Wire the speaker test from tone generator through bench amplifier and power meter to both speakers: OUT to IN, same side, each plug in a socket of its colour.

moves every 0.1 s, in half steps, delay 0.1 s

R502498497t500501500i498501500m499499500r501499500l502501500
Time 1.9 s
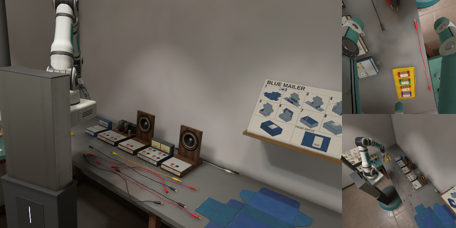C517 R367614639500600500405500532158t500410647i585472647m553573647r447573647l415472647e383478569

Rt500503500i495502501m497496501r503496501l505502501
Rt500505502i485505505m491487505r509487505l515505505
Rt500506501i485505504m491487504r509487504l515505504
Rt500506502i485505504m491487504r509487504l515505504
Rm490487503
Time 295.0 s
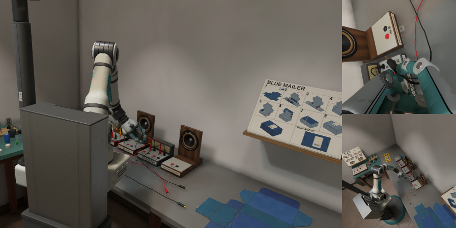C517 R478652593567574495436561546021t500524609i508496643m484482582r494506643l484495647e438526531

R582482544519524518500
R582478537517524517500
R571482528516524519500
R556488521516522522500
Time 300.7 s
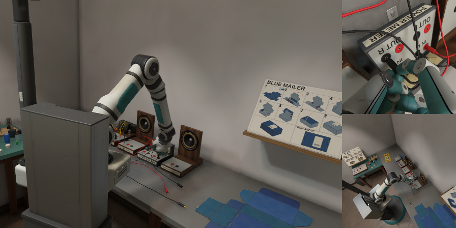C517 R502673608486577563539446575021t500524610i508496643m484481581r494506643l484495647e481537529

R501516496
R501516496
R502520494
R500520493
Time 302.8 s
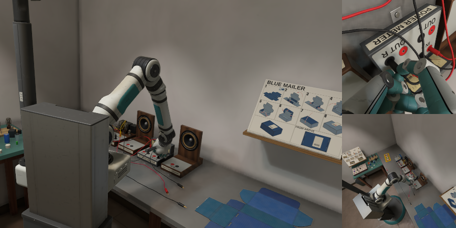C517 R503676608486577563539446575021t500524609i508496643m484482582r494506643l484495647e482538530

R498496499
hold
hold
Ri506498501r496505501
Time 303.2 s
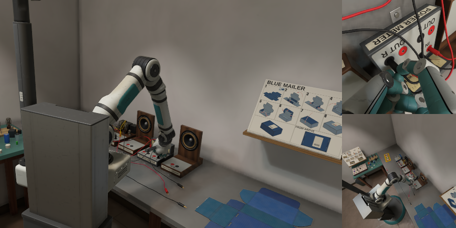C517 R502676608486577563539446575021t500524609i508496643m484482581r494506643l484495647e482538530

hold
Ri506498500r496505500
Ri506498500r496506500
Ri504499501r497505502
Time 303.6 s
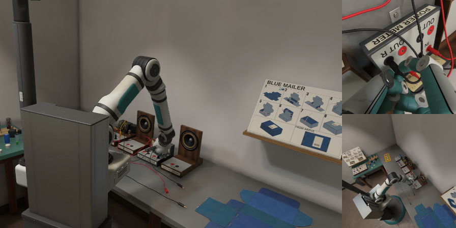C517 R502675608486577563539446575025t500524609i513495643m484482582r491510644l484495647e482538530

Ri502500503r499503503
Ri499501502r501500502
Rr502499501
Ri499501501
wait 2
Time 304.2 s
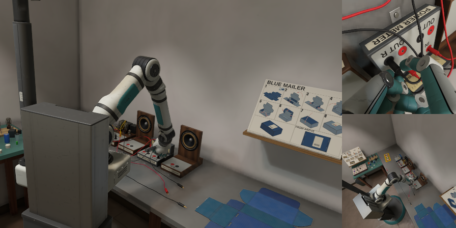C517 R502675608486577563539446575027t500524610i516495646m484481581r490513646l484495647e482538530

R501494491
R504490481499502502500
R503482465497500505500
R499476450491496509500
R492474443487488511500
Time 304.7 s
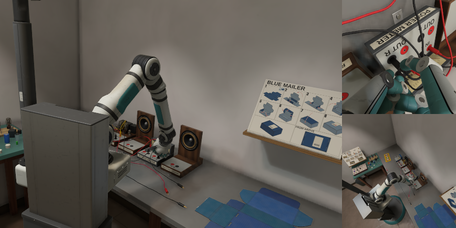C517 R503674605485577562540448575027t500524609i516495646m484482582r490513646l484495647e482536527

R486476441482482512500
R484480444476478513500
R484482447471476509500
R489484453470476503500
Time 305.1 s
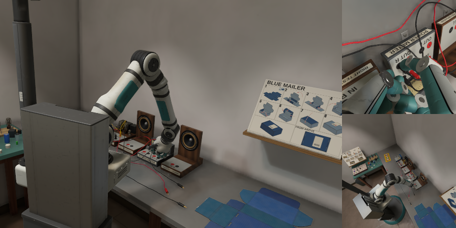C517 R499668590470583546533464587027t500524610i516495646m484481581r490513646l484495647e481530520

R493486458470478498500
R501488464469480492500
R506488467468480490500
R512490469469482488500
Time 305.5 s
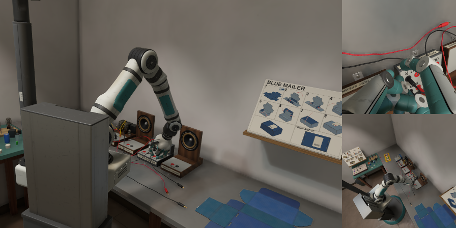C517 R499666581467592521518484597027t500524609i516495646m484482582r490513646l484495647e478528520

R517492473470484483500
R522494476471486482500
R522496479471486479500
R524498480472486477500
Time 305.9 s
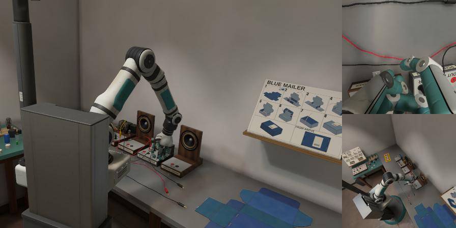C517 R502665576475597500507502600027t500524609i516495646m484482581r490513646l484495647e476528522

R524500483473488476500
R523502485474488474500
R520506485476486475500
R518508486477486474500
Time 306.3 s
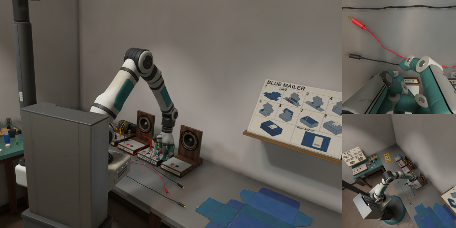C517 R508665571494597479500521598027t500524609i516495646m484482582r490513646l484495647e473530526

R516510484478488472500
R514512488478486472500
R513516489478484472500
R510520490480484473500
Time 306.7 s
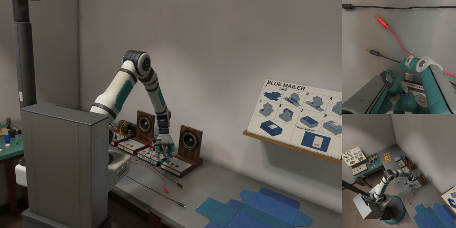C517 R513668568518590461496540592027t500524609i516495646m484482582r490513646l484495647e470535534

R510522490481484472500
R509524491481482472500
R506526492483480473500
R504528491484480474500
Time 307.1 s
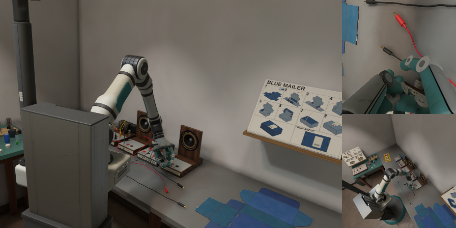C517 R515672566539580453494553585027t500524610i516495646m484481581r491513646l484495647e468540540

R504528491487480473500
R505528489489478475500
R505526489489478477500
R505520493493484483500
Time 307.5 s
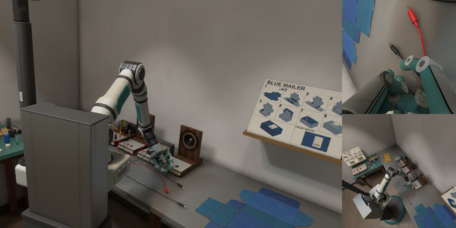C517 R517679564562563454493564577027t500524609i516495646m484482582r491513646l484495647e464550549

R502512497497490488500
R501506496499494494500
R501502496
hold
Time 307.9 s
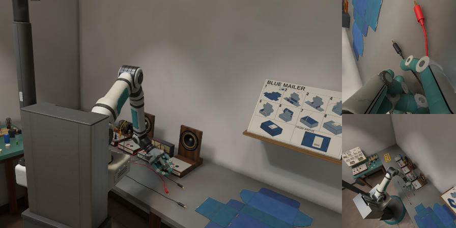C517 R518681564570557457492566575027t500524610i516495646m484481581r491513646l484495647e462552551

hold
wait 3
R502500497
hold
hold
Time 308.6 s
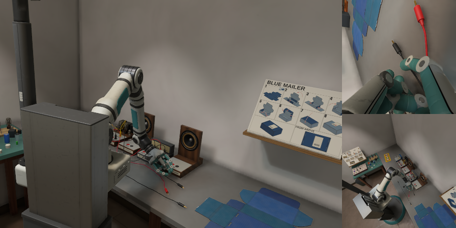C517 R518681564570557457492566575027t500524609i516495646m484482581r491513646l484495647e463552551

hold
R507502493
R517506487498498499500
R528512481
R537516475500498500500
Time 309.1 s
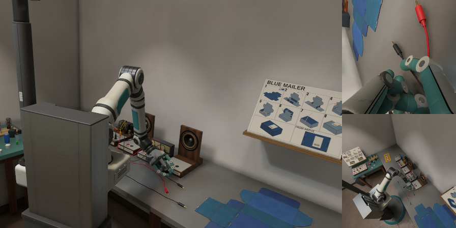C517 R520682563570557457492567574027t500524609i516495646m484482582r491513646l484495647e464553551

R540520472500496500500
R539522474500496500500
R531524480
R522522486500498500500
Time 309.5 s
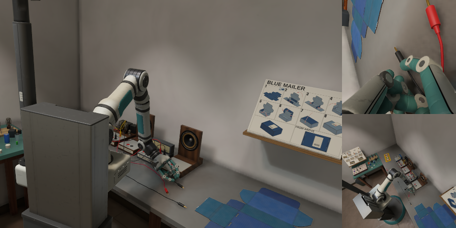C517 R529687557571556458490567574027t500524609i516495646m484482581r491513646l484495647e471557551

R511520491
R505518493
R502514497
R502510497
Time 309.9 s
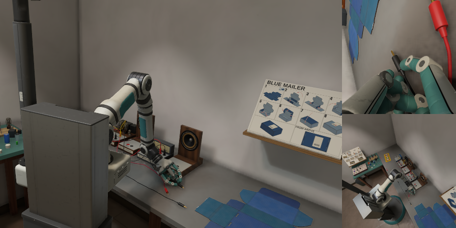C517 R531691556572556459490567573026t500524609i514494646m484482582r490512646l484495647e473560552

Ri503503502r501503502
Ri505505503r503507503
Ri508508503r505509503
Ri510508504r505512504
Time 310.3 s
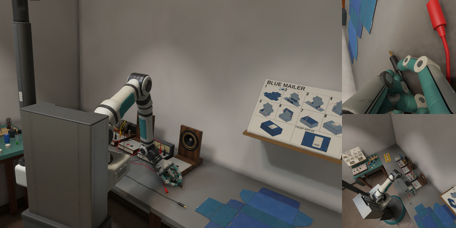C517 R531692556572556459490567573025t500524609i513493646m484482582r489510646l484495647e473560552

Ri496510499r511499499
Ri489510492r513492492
Rr512493492
Ri496507495r508498495
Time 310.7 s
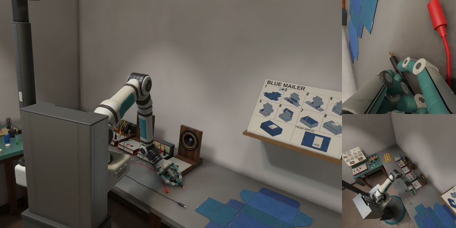C517 R531692556572556459490567573022t500524610i509496645m484481581r494507645l484495647e473560552

Ri498507498r507501498
Ri499507499r506502499
Ri500506499
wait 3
Ri488505491r509490491
hold
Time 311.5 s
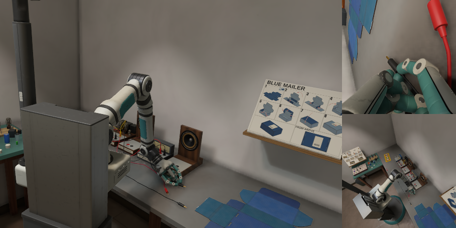C517 R531692556572556459490567573022t500524610i508496644m484481581r494506644l484495647e473560552

hold
Ri490507493r509492493
hold
hold
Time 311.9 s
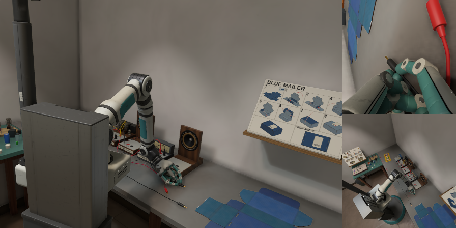C517 R531692556572556459490567573021t500524609i507495643m484482582r493505643l484495647e473561552

hold
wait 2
R501490498
R501478498502502501500
R500462500505506503500
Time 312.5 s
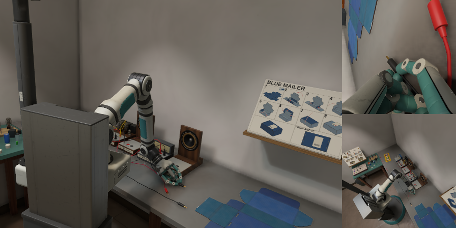C517 R531691556571556459490567574021t500524609i508495643m484482581r494505643l484495647e473560551

R498448499507510507500
R499440502509518511500
R500440503510522517500
R499444504514524522500
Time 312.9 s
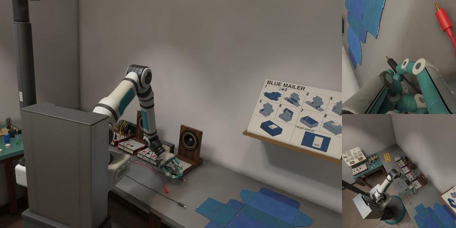C517 R531679556561565455493561579021t500524609i508495643m484482582r494505643l484495647e473547543

R499450504514524525500
R499454504516524526500
R501458506519522526500
R503458507521520525500
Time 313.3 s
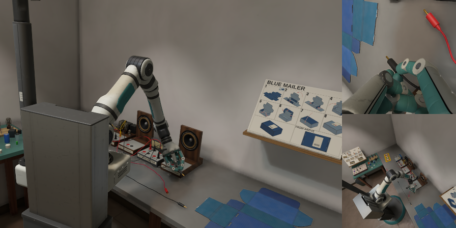C517 R530669558539580455497550587021t500524610i508495643m484481581r494505643l484495647e474537534

R503460510521520525500
R503464512523518523500
R504468515525516523500
R504468518527514524500
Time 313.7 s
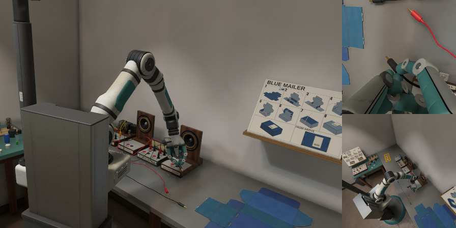C517 R530663561521591464501536593021t500524609i508495643m484482582r494505643l484495647e476532527

R505470521528512523500
R505472523529510521500
R504474525532510520500
R505476528532510520500
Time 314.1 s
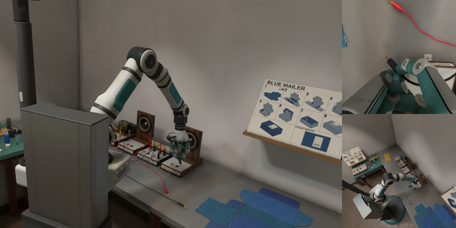C517 R530656567501599487506513599021t500524610i508495643m484481581r494505643l484495647e478527518

R507476532533508519500
R506478533534508517500
R504480535534508514500
R504484535535508513500
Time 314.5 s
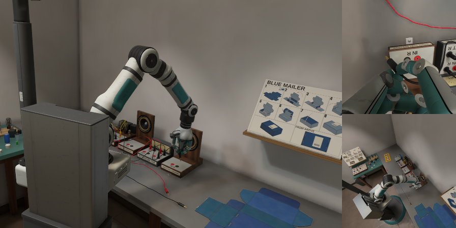C517 R531652574489599509511492599021t500524609i508495643m484482582r494505643l484495647e480526515

R504490532536508511500
R502500528535510513500
R500514524535512513500
R499532519535514513500
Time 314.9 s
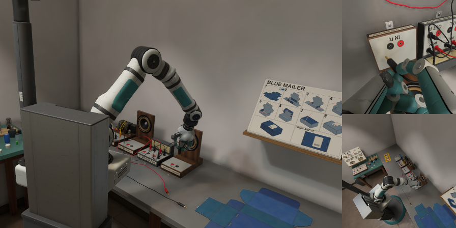C517 R532651583482592535519469593021t500524609i508495643m484482581r494505643l484495647e483527512

R496548512531518512500
R495558507527520510500
R492560504524518507500
R494548501517516504500
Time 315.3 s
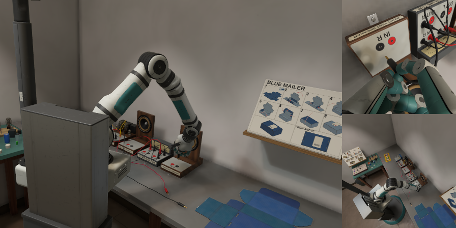C517 R531662586481581556534452581021t500524609i508495643m484482582r494505643l484495647e490532513

R496530499509512501500
R496514499504506501500
hold
hold
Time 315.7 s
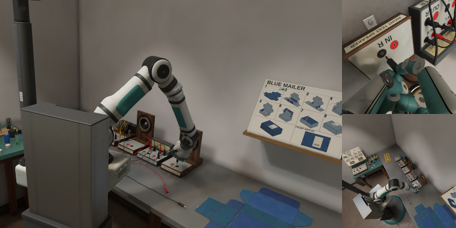C517 R531668586484577562540447575021t500524609i508495643m484482582r494505643l484495647e494536514

hold
hold
hold
R497496500
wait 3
R498508496494498498500
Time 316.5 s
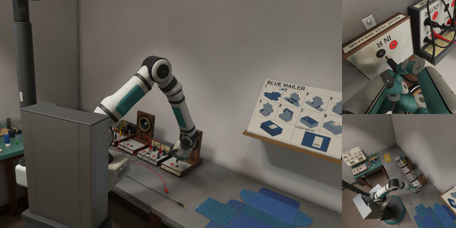C517 R531668587484577562540447575021t500524609i508495643m484482582r494505643l484495647e493536514

R498516496488498499500
R500514500491500499500
R500510503
R502508504
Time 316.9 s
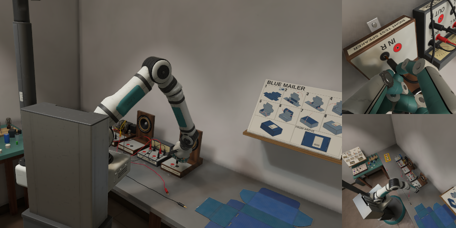C517 R531670587484580558539451578021t500524610i508495643m484481581r494505643l484495647e493537516

R502506504
R502504501
R498502499
R498500496
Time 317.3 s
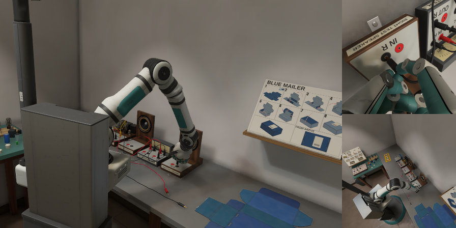C517 R531672588485580558539451578021t500524609i508495643m484482582r494505643l484495647e494538517

hold
hold
hold
R498502499
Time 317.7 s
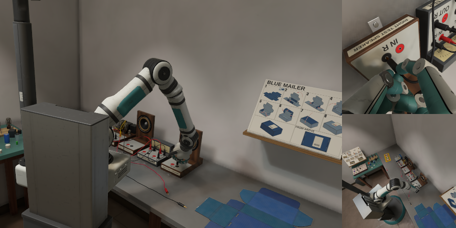C517 R531672587485580558539451578021t500524610i508495643m484481581r494505643l484495647e494538517

R498506499
R498510499
R500514497
R501516496
